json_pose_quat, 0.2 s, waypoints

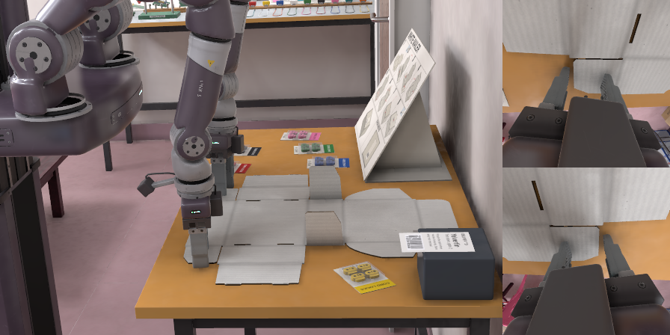R 294 -177 15, -1 10 -100, 14 -99 -10, 53. L 293 162 16, -2 -10 -100, -13 -99 10, 52. Base. Camera 550 -1542 652, -11 94 -33, 99 9 -5
{"right": {"position": [0.294, -0.177, 0.015], "rotation": [0.049, -0.996, -0.071, 0.003], "gripper": 0.053}, "left": {"position": [0.293, 0.162, 0.016], "rotation": [0.049, 0.997, -0.066, -0.005], "gripper": 0.052}, "base": [0.000, 0.000, 0.000]}

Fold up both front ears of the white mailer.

{"right": {"position": [0.294, -0.170, 0.013], "rotation": [0.053, -0.996, -0.070, 0.003], "gripper": 0.052}, "left": {"position": [0.293, 0.156, 0.014], "rotation": [0.052, 0.997, -0.064, -0.006], "gripper": 0.051}}
